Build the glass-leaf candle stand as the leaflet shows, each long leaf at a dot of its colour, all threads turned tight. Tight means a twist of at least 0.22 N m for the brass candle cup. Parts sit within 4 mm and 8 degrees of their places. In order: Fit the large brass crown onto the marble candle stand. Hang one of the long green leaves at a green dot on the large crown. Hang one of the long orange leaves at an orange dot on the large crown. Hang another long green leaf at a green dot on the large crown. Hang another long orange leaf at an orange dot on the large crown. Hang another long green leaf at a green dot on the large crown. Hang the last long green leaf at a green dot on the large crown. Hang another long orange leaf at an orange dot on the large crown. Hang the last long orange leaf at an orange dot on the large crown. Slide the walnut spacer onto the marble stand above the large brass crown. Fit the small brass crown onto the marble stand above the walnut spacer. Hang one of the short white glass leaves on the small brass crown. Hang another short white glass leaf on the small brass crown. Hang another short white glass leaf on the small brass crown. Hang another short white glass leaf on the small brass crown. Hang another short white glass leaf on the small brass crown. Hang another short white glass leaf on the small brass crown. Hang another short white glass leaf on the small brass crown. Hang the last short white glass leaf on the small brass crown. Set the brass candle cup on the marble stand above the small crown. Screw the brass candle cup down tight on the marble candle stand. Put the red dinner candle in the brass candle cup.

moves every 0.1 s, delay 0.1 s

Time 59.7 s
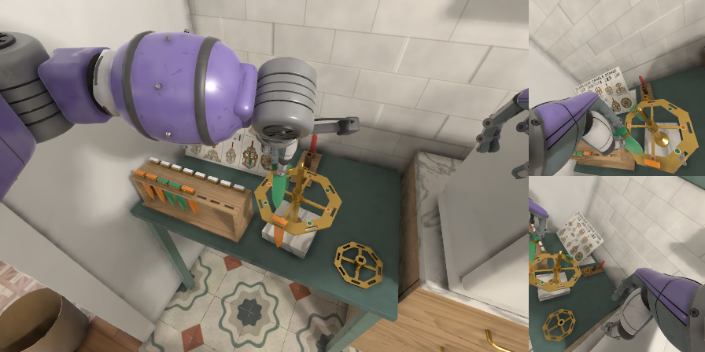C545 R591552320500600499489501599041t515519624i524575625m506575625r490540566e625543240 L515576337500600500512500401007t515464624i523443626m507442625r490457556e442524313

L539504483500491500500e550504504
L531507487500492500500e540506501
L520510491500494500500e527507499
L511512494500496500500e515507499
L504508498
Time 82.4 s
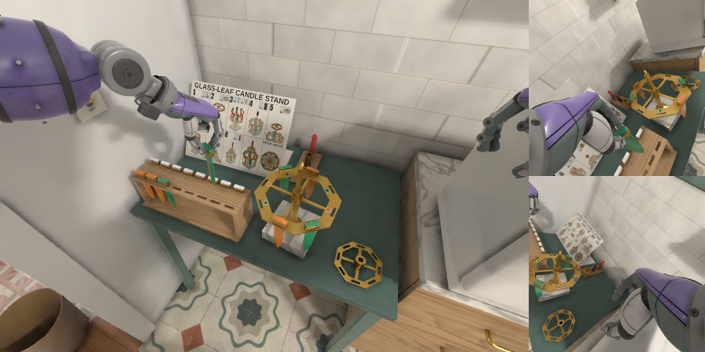C545 R591552320499600499489501599041t515519624i524575625m506575625r490540566e625543240 L475579357500600500418500442008t515465624i524442625m507442625r490458557e402517293

L546493484500518500500e522496518
L545496484500518500500e524496518
L538501487500516500500
L530506490500513499500
L519510493500509499500
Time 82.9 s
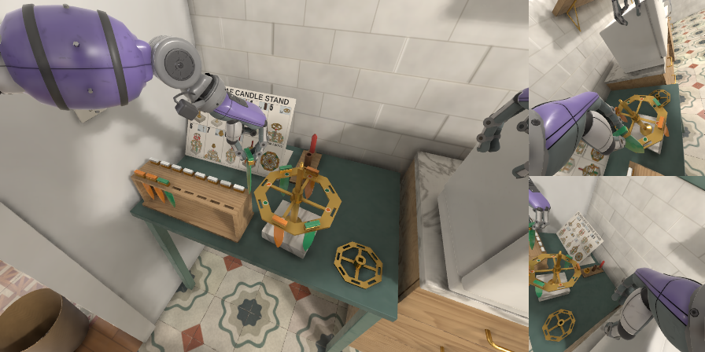C545 R591552320499600499489501599041t515519624i524575625m506575625r490540566e625543240 L496578349500600501405500470008t515465624i524442625m507442625r490458557e413517302

L511511496500505500500
L504508499500502500500
L501505500
L500503500
hold
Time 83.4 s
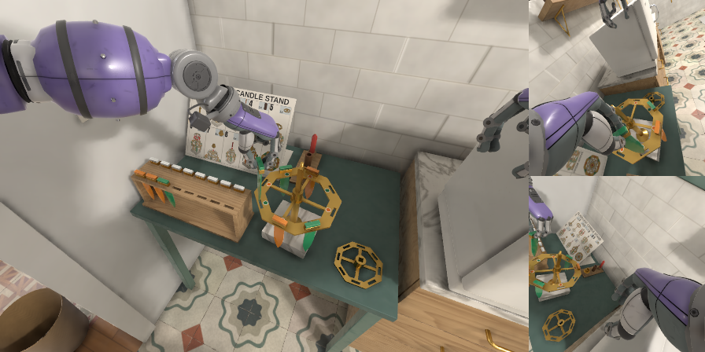C545 R591552320499600499489501599041t515519624i524575625m506575625r490540566e625543240 L500582348500600501403500475008t515465624i524442625m507442625r490458557e416519304

hold
hold
L500500500500500499500
L499501501500499499500
L499503501500498498500
L500504501
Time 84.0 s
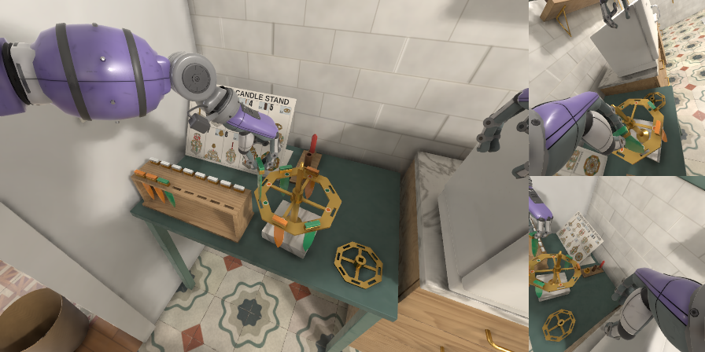C545 R591552320499600499489501599041t515519624i524575625m506575625r490540566e625543240 L499583348502600501404502473008t515465624i524442625m507442625r490458557e415520303

L500505501500499499500
L500505501501499499500
L500506500
L500505499
L500504500
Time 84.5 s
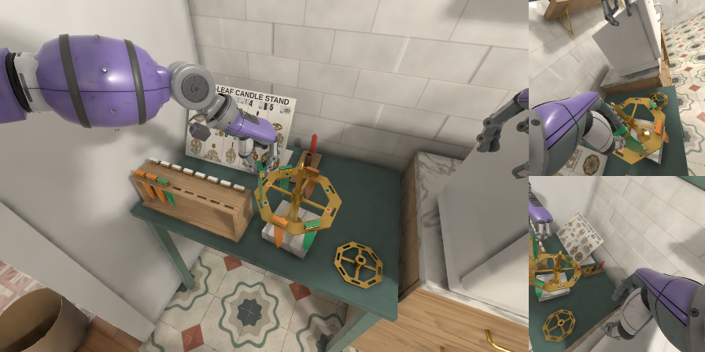C545 R591552320499600499489501599041t515519624i524575625m506575625r490540566e625543240 L499585349503600501404503472008t515465624i524442625m507442625r490458557e415522303

L500503500
hold
Lt502487496r500499499
hold
hold
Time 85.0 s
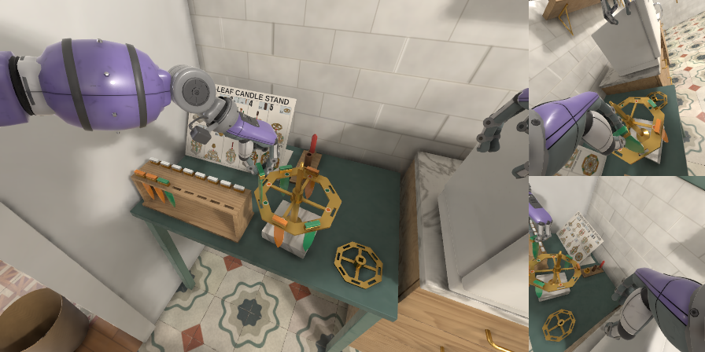C545 R591552320499600499489501599041t515519624i524575625m506575625r490540566e625543240 L499586348503600501404503472008t516465624i524442625m507443625r490457556e415522303

L500503500
L500507500
L500515500e503505502
L500523501e504508503
L500531500e505513503
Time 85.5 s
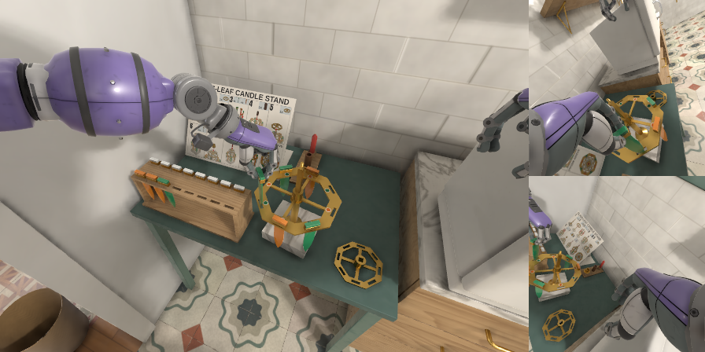C545 R591552320499600499489501599041t515519624i524575625m506575625r490540566e625543240 L500592349503600501404503472008t516465624i524442625m507443625r490457556e416524304

L500535500e505517503
L500533500e505517502
L500534499e506518502
L501526500e506514502
L500520500e504511501
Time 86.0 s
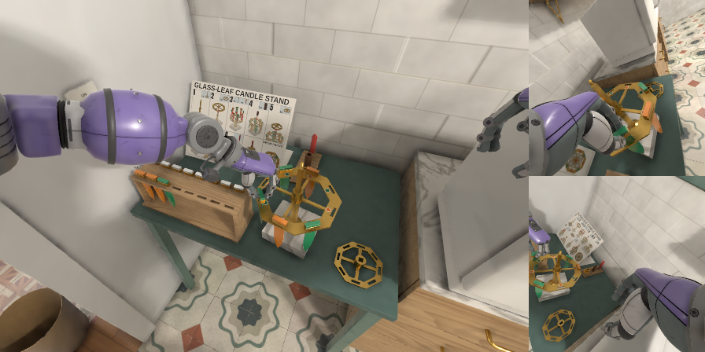C545 R591552320499600499489501599041t515519624i524575625m506575625r490540566e625543240 L500610349503600501404503472008t516465624i524442625m507443625r490457556e419533305

L500511500e502507500
L500505500e501503500
Le501501500
hold
hold
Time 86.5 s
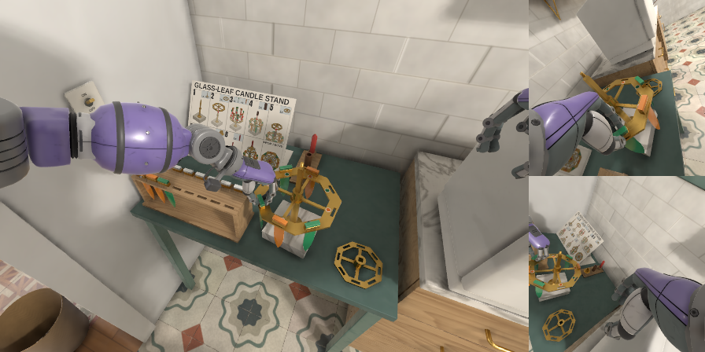C545 R591552320499600499489500599041t515519624i524575625m506575625r490540566e625543240 L500614349503600501404503472008t516465624i524442625m507443625r490457556e419536305

hold
L500500500t501490497i499505498m499505498
L500501500t500497499i500502499m500502499
Lt500501500i500499500m500499500
Lt500501500i500499500
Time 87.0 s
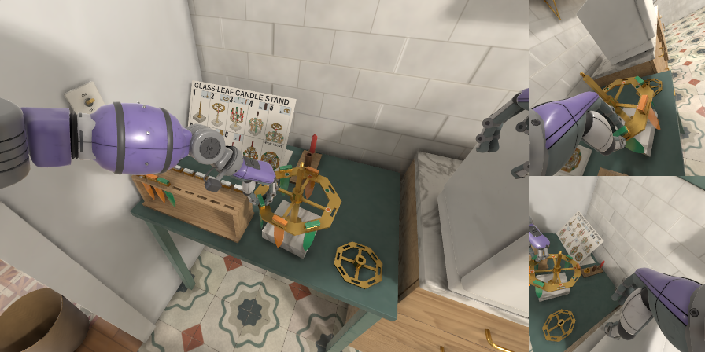C545 R591552320499600499489501599041t515519624i524575625m506575625r490540566e625543240 L500614349503600501404503472011t516467624i524441625m507441625r490457556e419536305

Lt500502500i500498500m500498500
L500500500t500502500i500497500m500497500
L500496500t500505500i500494500m500494500r500501502
L500491500t500506500i500493500m500492500r500501505
L498484501t500505500r500501505
L495480502500499500500r500501505
L486480505500495501500r500501505
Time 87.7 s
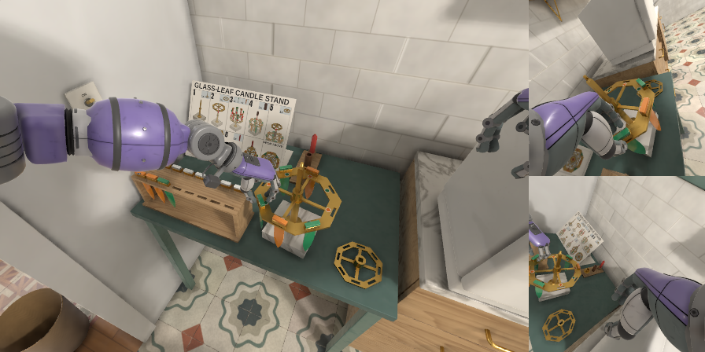C545 R591552320499600499489501599041t515519624i524575625m506575625r490540566e625543240 L499609349503600502404503472026t515473624i524433625m507432625r490458561e417533305

L477485508501492502500r500501504e485483493
L467492511502488503500r500501503e482484490
L460498514503486503500e480489488
L456502516503485503500e480492486
L454504516503484504500
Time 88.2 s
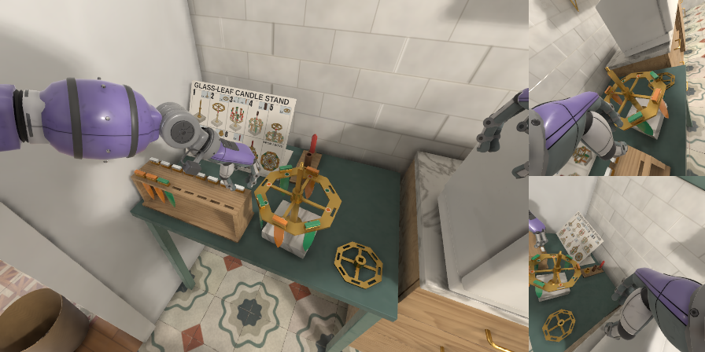C545 R591552320499600499489501599041t515519624i524575625m506575625r490540566e625543240 L482604355498600505411501454027t515474624i524433625m507432625r490460566e408526299

L453503517503483504500
L453505516503483504500
L454504516503484504500
L453503517503484504500e489499490
L453504517503483504500e491499491
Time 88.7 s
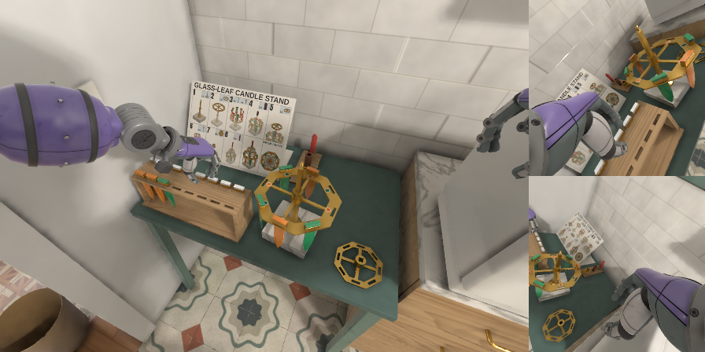C545 R591552320499600499489501599041t515519624i524575625m506575625r490540566e625543240 L457606363489599508430498428027t515474624i524433625m507432625r490460566e400525292

L453504518504483504500e492502492
L457505516504485504500
L460507514503486504500
L468511512502488503500
L476518509502491502500
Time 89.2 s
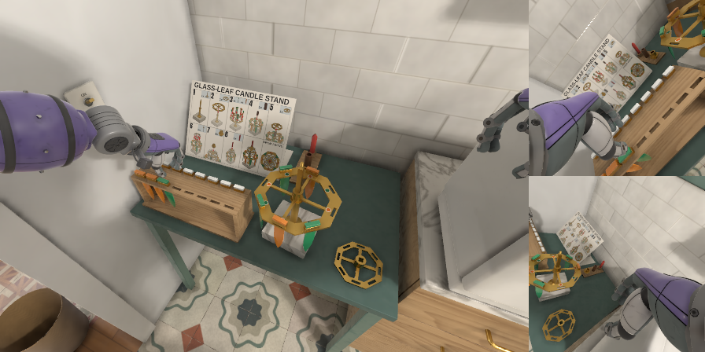C545 R591552320499600499489501599041t515519624i524575625m506575625r490540566e625543240 L432609372480598509454499411027t515474624i524433625m507432625r490460566e397528289

L487523505
L494524502501499501500
L499521501500499501500
L500517500
L500511500
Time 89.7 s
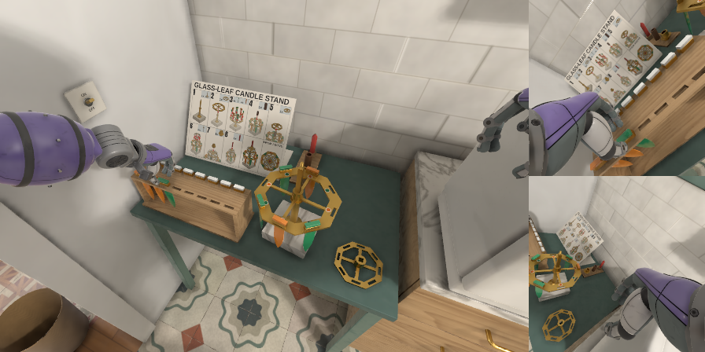C545 R591552320499600499489501599041t515519624i524575625m506575625r490540566e625543240 L427620374478597509460499408027t515474624i524433625m507432625r490460566e400534291

L500506500
hold
hold
hold
L499500499t500495500i500505500m500505500
L499500499501500500500t500496499i499502499m500502499
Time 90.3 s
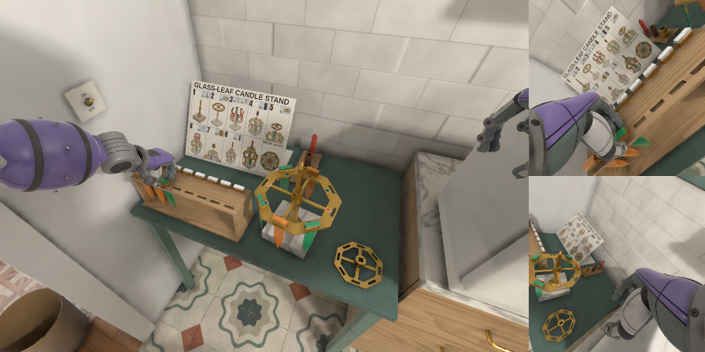C545 R591552320499600499489501599041t515519624i524575625m506575625r490540566e625543240 L427623374478597509460499408026t515474624i524433625m507432625r490460566e400535291

Lt500499500i500501500m500502500
L500500500t500497500i500504500m500505500
Li500503501m500504501
Lt500496500i500504500m500505500
Lt499496500i500505500m500505500
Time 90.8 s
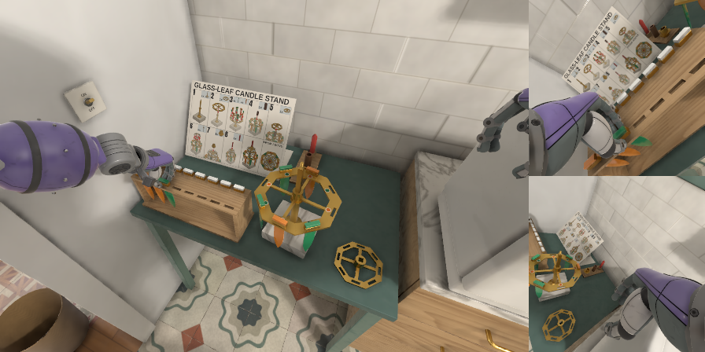C545 R591552320499600499489501599041t515519624i524575625m506575625r490540566e625543240 L427623374478597510460500408015t516468624i524438626m507439626r490460566e399535291

Li500505500m500506500
Lt500496500i500505500m500506500
Lt500497499i499501499m500502499
Lt501491497i499503498m499503497r500500498
Lt502486495i499505498m499505496r500500497
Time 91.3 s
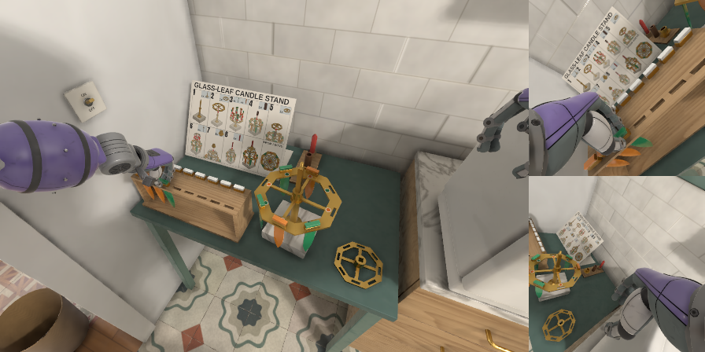C545 R591552320499600499489501599041t515519624i524575625m506575625r490540566e625543240 L427623374478597510460500408009t515467625i524442625m507443626r490460566e399535291

Lt502486495i499506498m499506497
L500499500t501487496i499507498m500507497r500500497
L500497500r500500497
L500492500e499492500
L500483500r500499497
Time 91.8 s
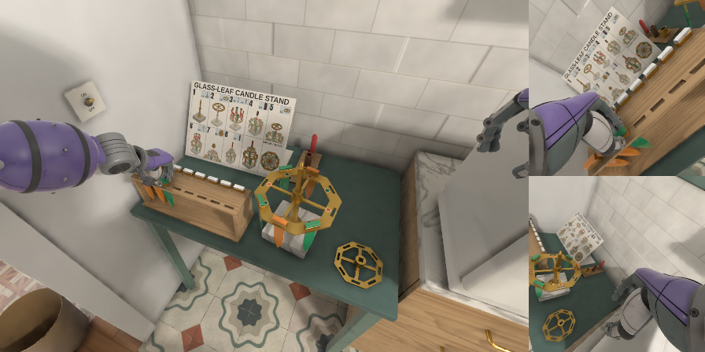C545 R591552320499600499489501599041t515519624i524575625m506575625r490540566e625543240 L427622374478597510460500408008t515465624i524442625m507443625r490460561e399534291

L500473500
L500462500
L500455500r500499498
L501453500
L503453500499501500500e494481492
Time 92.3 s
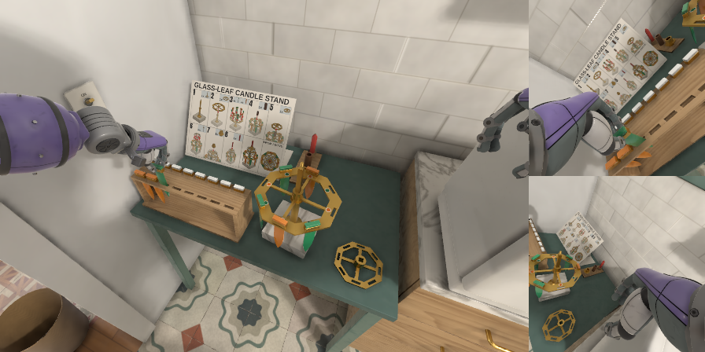C545 R591552320499600499489501599041t515519624i524575625m506575625r490540566e625543240 L427603374478597510460501408008t515465624i524443625m507443625r490458558e394525286

L509459499499503500500r500499498e497483495
L519466499500504500500e501486500
L531477499500506500500e506490506
L541484499500509500500e511492512
L547489499499510500500e515493515
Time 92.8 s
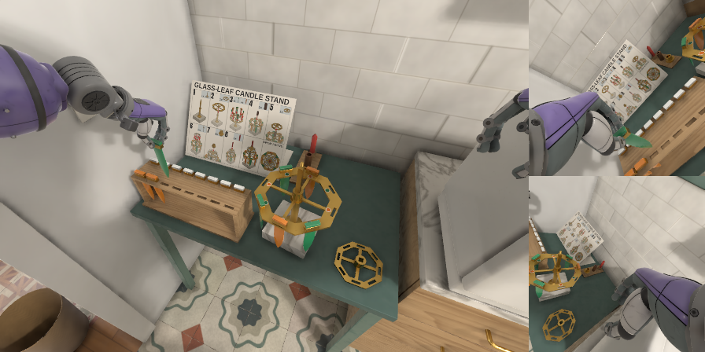C545 R591552320499600499489501599041t515519624i524575625m506575625r490540566e625543240 L437585373479597512453501412008t515465624i524443625m507443625r490457555e396518287

L550492499499510500500e518494517
L551491499500511500500e520493518
L551493498500511500500e521494518
L551491498500510499500e523494518
L550491498500510499500e524495517
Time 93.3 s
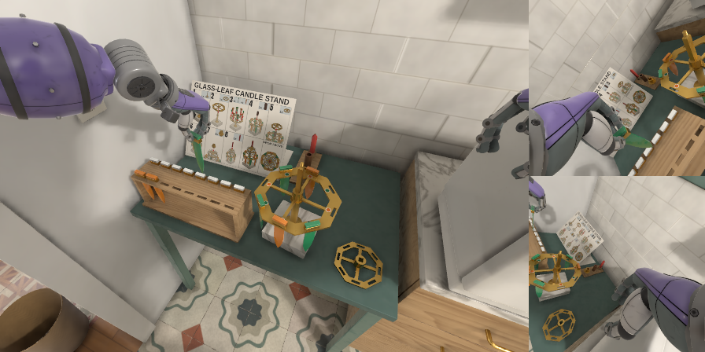C545 R591552320499600499489501599041t515519624i524575625m506575625r490540566e625543240 L465580373481597515436500423008t515465624i524443625m507443625r490457555e407515297

L551493498500511500500e528495518
L551494498500511500500e529495517
L551494499500511500500e531497516
L551496499500510500500e532499515
L551498498501510499500e533500514
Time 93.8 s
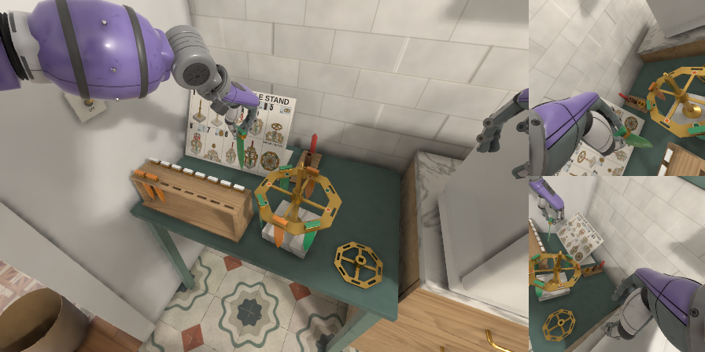C545 R591552320500600499489500599041t515519624i524575625m506575625r490540566e625543240 L493576372485597518422499438008t515465624i524443625m507443625r490457555e424513307

L551500498500511499500e535503513
L550498498500511500500e537505512
L551499497501511500500e538505510
L549502494500510500500e536506507
L548499490500510499500e534505505
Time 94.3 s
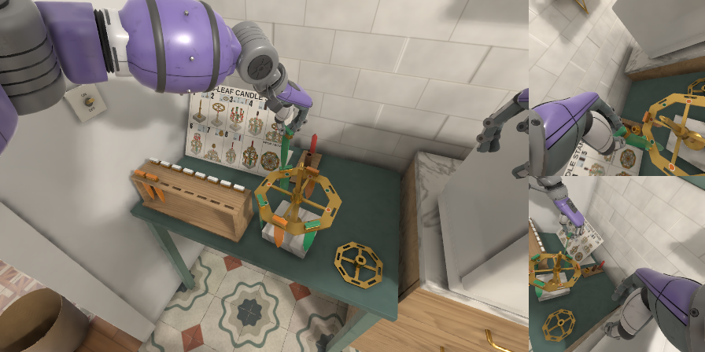C545 R591552320500600499489501599041t515519624i524575625m506575625r490540566e625543240 L521576371489597521411500455008t515465624i524443625m507443625r490457555e445515313

L545500484501510499500e530504503
L543501480501510500500e528503501
L535503481500509500500e523504500
L528507483500508499500
L518509489500505499500
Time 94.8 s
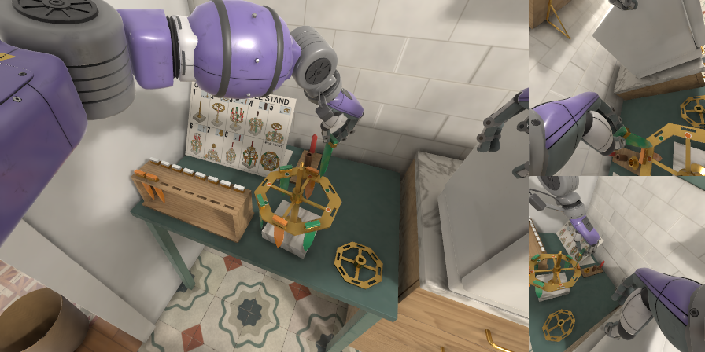C545 R591552320499600499489501599041t515519624i524575625m506575625r490540566e625543240 L543577362493597523404500471008t515465624i524443625m507443625r490457555e459518314

L509509494500503500500
L503507498
L501505499
L500503500
hold
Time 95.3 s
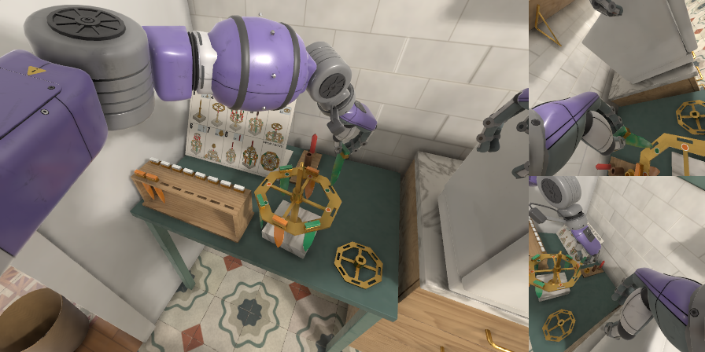C545 R591552320499600499489501599041t515519624i524575625m506575625r490540566e625543240 L548581360494597523403500475008t515465624i524443625m507443625r490457555e461520314

hold
hold
L500501500
L500502501500500499500
L500503501
L500503501499500498500
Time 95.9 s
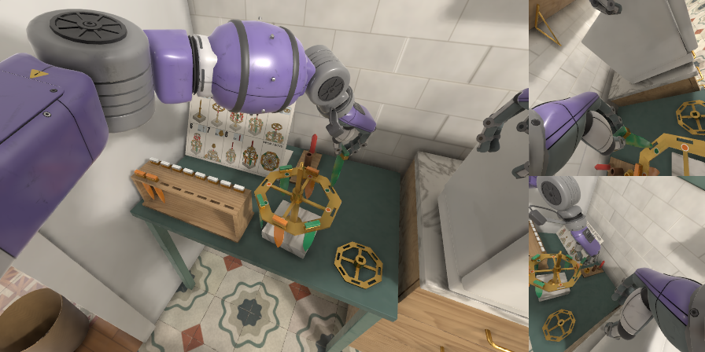C545 R591552320499600499489501599041t515519624i524575625m506575625r490540566e625543240 L548582360495597523403501475008t515465624i524443625m507443625r490457555e460521314

L501504501
L500505501
L500506500
L500506500
L500504500
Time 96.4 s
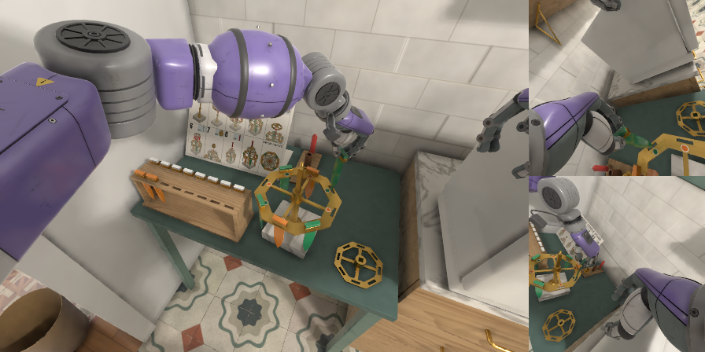C545 R591552320499600499489501599041t515519624i524575625m506575625r490540566e625543240 L548585361496597523403502475008t515465624i524443625m507443625r490457555e460523314

L500502500
L500501500
hold
hold
L501503500
L501508500500501499500
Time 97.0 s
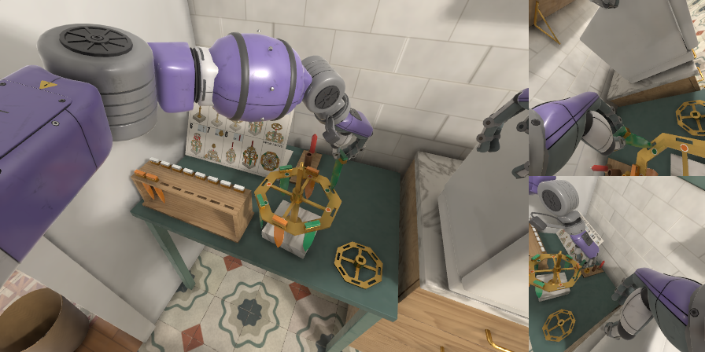C545 R591552320499600499489501599041t515519624i524575625m506575625r490540566e625543240 L548586361496597523403502475008t515465624i524443625m507443625r490457555e461524314

L500516500
L500523500e503510500
L500529500
L500534500
L500535500
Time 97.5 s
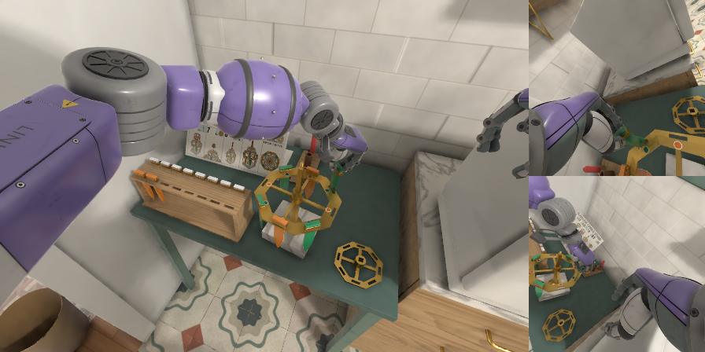C545 R591552320499600499489501599041t515519624i524575625m506575625r490540566e625543240 L548602361497597522403503476008t515465624i524443625m507443625r490457555e462531314

L500534500
L500526500
L500519500
L500511500
L500506499e503500499
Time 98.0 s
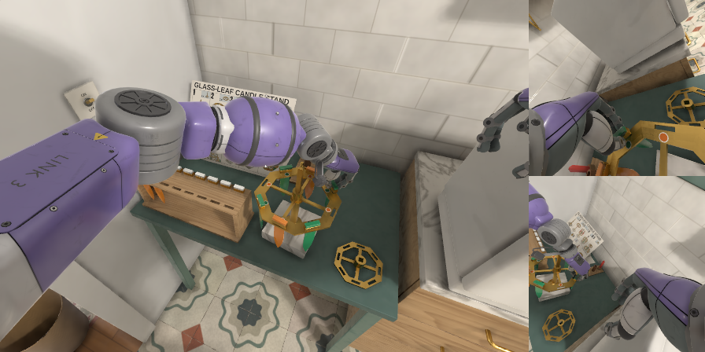C545 R591552320499600499489501599041t515519624i524575625m506575625r490540566e625543240 L548612361497597523403503476008t515465624i524443625m507443625r490457555e465540313

L500502500e502498500
hold
hold
hold
L500500500m499506498
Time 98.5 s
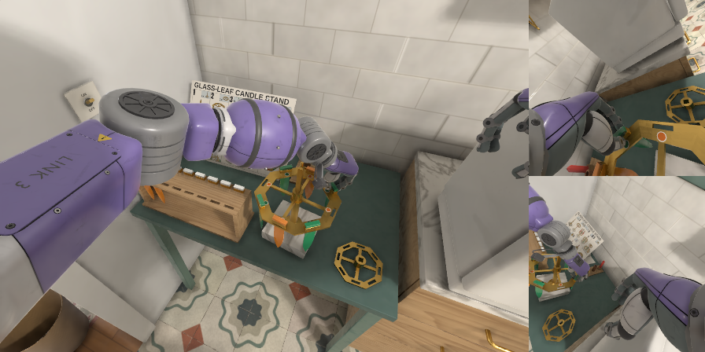C545 R591552320499600499489501599041t515519624i524575625m506575625r490540566e625543240 L548613361497597523403503476008t515465624i524443625m507443625r490457555e465539313

hold
Lt501493498i499503499m500503499
L500501500t501500500i500501500m500500499
Lt500501500i500499500m500499499
Lt500502500i500498500m500499500
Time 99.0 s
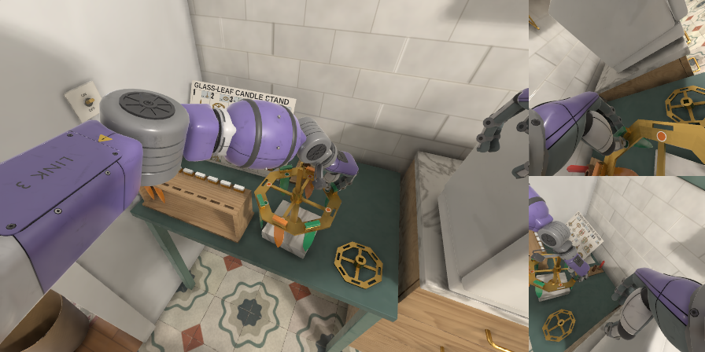C545 R591552320499600499489501599041t515519624i524575625m506575625r490540566e625543240 L548613361497597523403503476011t515467624i524441626m507441625r490457555e465540313

Lt500502500i500498500m500498500
Lt500502500i500497500m500497500
L500498500t500507500i500492500m500491500r500502504
L500494500t500506500r500501505
L499486500r500501505
L499476500500499500500r500501506
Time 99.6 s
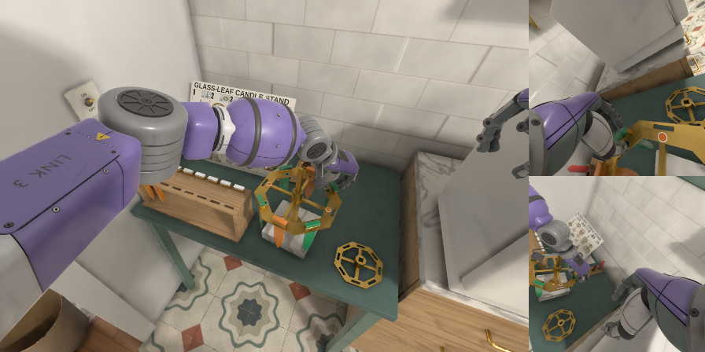C545 R591552320499600499489501599041t515519624i524575625m506575625r490540566e625543240 L548610361497597523403503476027t515474624i524433626m507432625r490458560e464538313

L496468501500498500500
L491462502499496500500r500501504e486473504
L486458502498495499500e482469503
L482458502498493499500
L476460504498491499500
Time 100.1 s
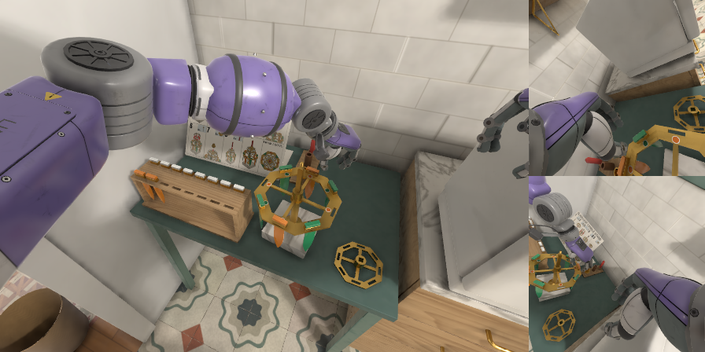C545 R591552320499600499489500599041t515519624i524575625m506575625r490540566e625543240 L542589361497598521405504468027t515474624i524432626m507432625r490460566e456523314

L469471504498491499500
L462480506498491499500
L455489507497491499500e463490494
L452497508497491499500e463494492
L448502508498490499500e461497490
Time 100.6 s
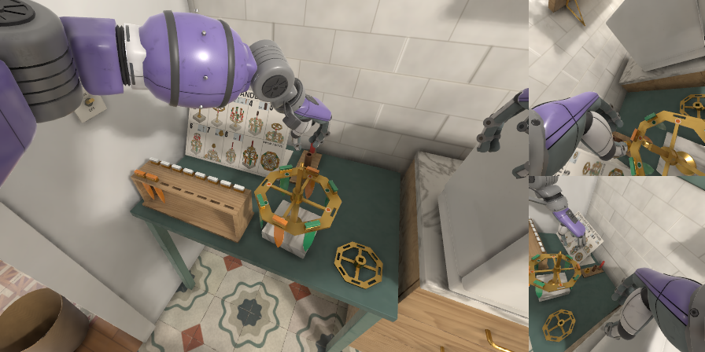C545 R591552320499600500489500599041t515519624i524575625m506575625r490540566e625543240 L520580365496599516413504452027t515474624i524432626m507432625r490460566e437516312

L449506507498491499500e463501490
L450510508498491499500e466504489
L451513508498491499500
L450513508498491499500
L450516506497491499500
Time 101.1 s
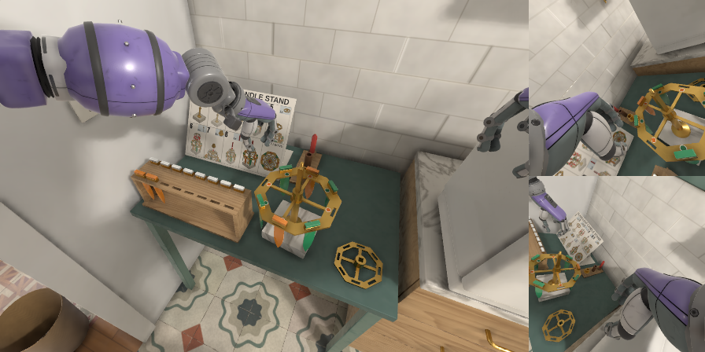C545 R591552320499600499489500599041t515519624i524575625m506575625r490540566e625543240 L493585368496599512423504437027t515474624i524432626m507432625r490460566e418519305

L451515507498490499500e474506485
L452515507498491499500e478505486
L451514508498491499500e479507486
L449516508498490499500e480508485
L450515507498491499500e482508486
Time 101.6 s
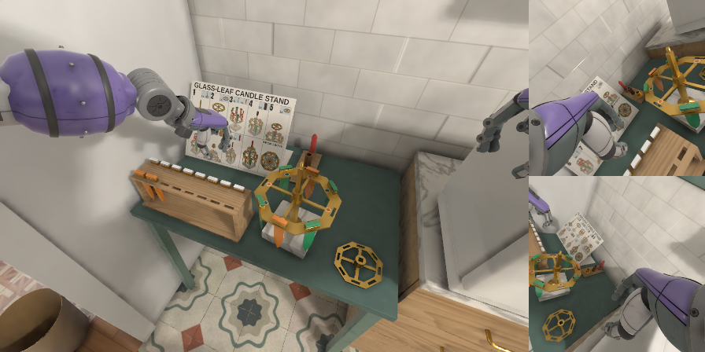C545 R591552320499600499489501599041t515519624i524575625m506575625r490540566e625543240 L465594372497600507435504424027t515474624i524432626m507432625r490460566e405523297

L451514507498491499500e485508487
L451516507498491499500e487509489
L450514508498490499500
L449517507498490499500
L452513508499491499500
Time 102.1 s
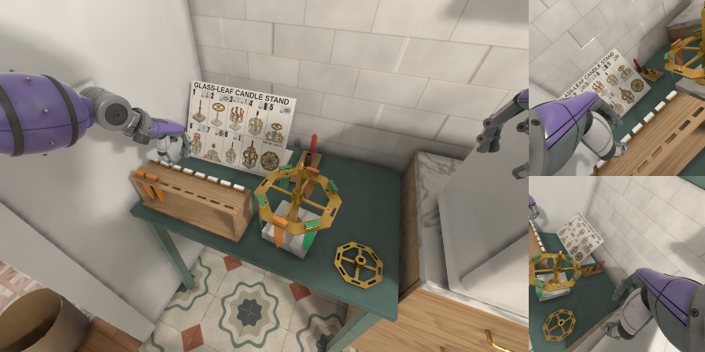C545 R591552319499600499489500599041t515519624i524575625m506575625r490540566e625543240 L438602375498600503450502413027t515474624i524432626m507432625r490460566e398528290

L452516507498491499500
L459518506498492499500
L466522505499494499500
L478525504499496500500
L488527502
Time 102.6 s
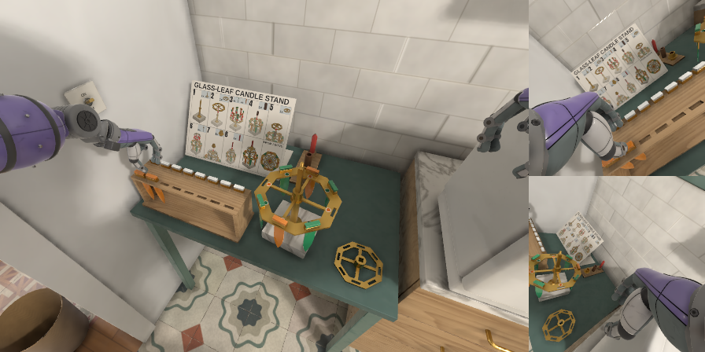C545 R591552320499600499489501599041t515519624i524575625m506575625r490540566e625543240 L418613378500600500461500408027t515474624i524432626m507432625r490460566e398536289

L496525501501499500500e508511505
L499521500e506509504
L500514500
L500510499
L500503501
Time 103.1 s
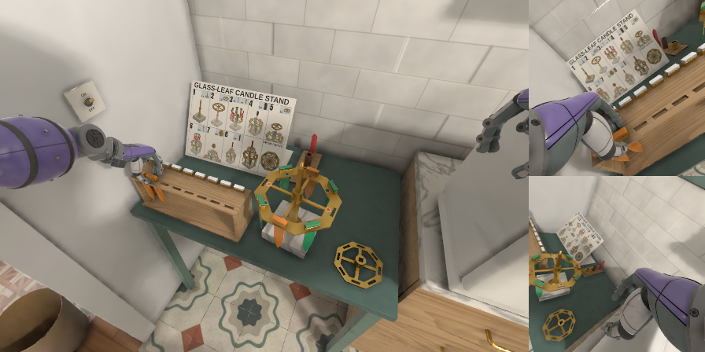C545 R591552320499600499489501599041t515519624i524575625m506575625r490540566e625543240 L417623378500600500462500407027t515474624i524432626m507432625r490460566e401541291

hold
hold
hold
L499500501499500500500t500495500i500505500m499505500
L498501501i500506500
Li500506500m500505500
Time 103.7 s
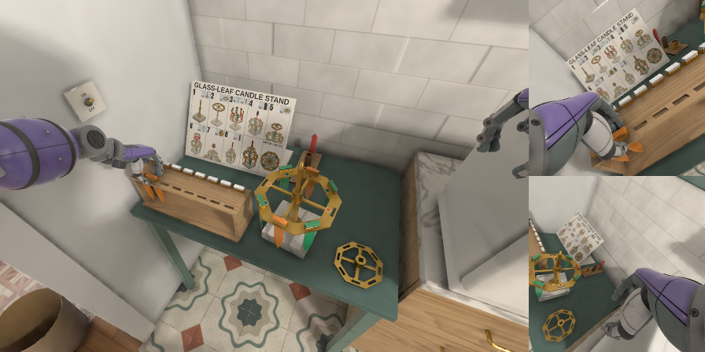C545 R591552320499600499489501599041t515519624i524575625m506575625r490540566e625543240 L416623378500600500462500407020t515471624i524436626m506435625r490460566e401542291

Lt500496500i500506500m500505500
Li500506500m500505500
Lt500496500i499506500m500505500
Lt500496500i499507500m500505500
Lt500501500i500502499m500506500
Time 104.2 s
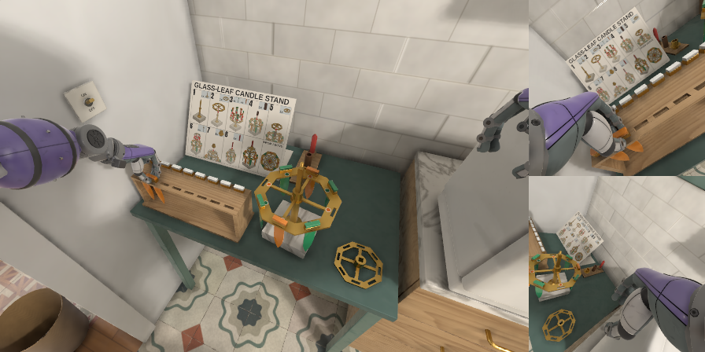C545 R591552320499600499489501599041t515519624i524575625m506575625r490540566e625543240 L416623378500600500462500407010t515467625i524443626m506442626r490460566e401542291

Lt500496498i499504498m500502498
Lt501489496i499505497m500503497r500499498
Lt502483495i498507498m500504497r500500497
L500499500i498507497m499506497
L500496500i498508497r500500497
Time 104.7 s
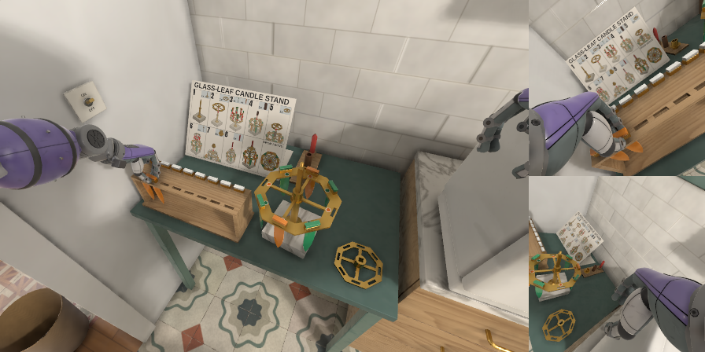C545 R591552320499600499489501599041t515519624i524575625m506575625r490540566e625543240 L416623378500600500462500407008t515466624i524444626m507443625r490460563e401542291

L500492500t501486496r500500497
L500482500
L500472500r500499497
L500461501
L500454500
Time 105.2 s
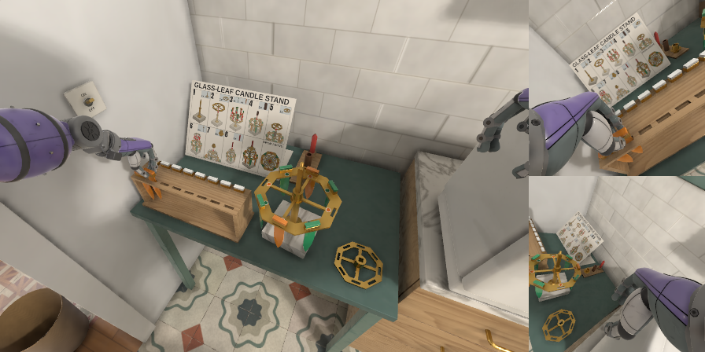C545 R591552320499600499489501599041t515519624i524575625m506575625r490540566e625543240 L416611378500600500462500407007t515466624i523444626m506443625r490459559e398535289

L500450500r500499498e491475493
L502453500
L508460499500496500500
L514469498500492500500r500499499
L523478497500489500500
